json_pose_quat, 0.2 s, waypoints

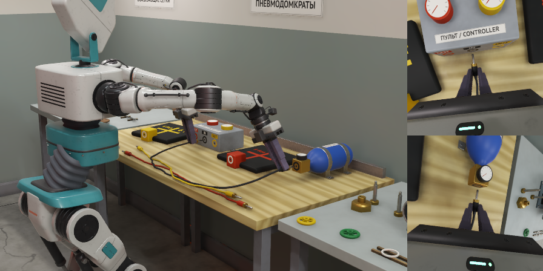R 533 -552 68, 21 -42 -88, -12 -91 40, 16. L 608 26 44, 26 -4 -97, -13 -99 0, 16. Base. Camera -1041 -1822 708, 66 71 -25, 73 -68 0
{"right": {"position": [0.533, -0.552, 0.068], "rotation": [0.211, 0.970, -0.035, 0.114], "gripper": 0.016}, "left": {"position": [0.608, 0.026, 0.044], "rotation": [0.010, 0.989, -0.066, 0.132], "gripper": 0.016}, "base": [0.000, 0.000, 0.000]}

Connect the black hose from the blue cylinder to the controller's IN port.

{"right": {"position": [0.552, -0.552, 0.067], "rotation": [0.211, 0.970, -0.035, 0.113], "gripper": 0.000}, "left": {"position": [0.626, 0.021, 0.044], "rotation": [0.009, 0.989, -0.061, 0.132], "gripper": 0.000}, "base": [-0.001, 0.000, 0.000]}
